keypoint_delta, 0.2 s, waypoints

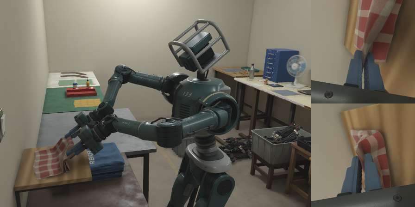R -385 552 1252, -79 56 -26, 53 83 17, 7. L -329 550 1078, -79 56 -25, 54 83 15, 6. Base. Camera 1639, 1 29 96, 100 -2 0

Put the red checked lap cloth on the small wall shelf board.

R521525507500498500494491498 L521526508493489498499496499 B499500500
